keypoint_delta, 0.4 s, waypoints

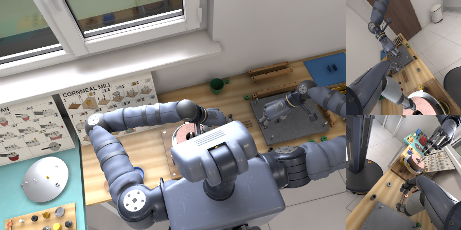R 314 1133 553, 0 100 0, -97 0 -24, 32, tips 15 24 124, 24 70 125, 6 70 125, -10 40 66, -22 39 59. L 73 1045 487, 0 100 0, -97 0 -23, 96, tips 15 12 123, 24 -106 124, 7 -106 126, -9 -40 66, -21 -39 60. Base. Camera 1307, -8 88 48, 100 9 0

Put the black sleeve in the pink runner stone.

R499500501503499500494499498t500500500i500499500m500500500r500500500l500500500 L498500500501500499501499501t500500500i500500500m500500500r500501499l500500500 B489500481
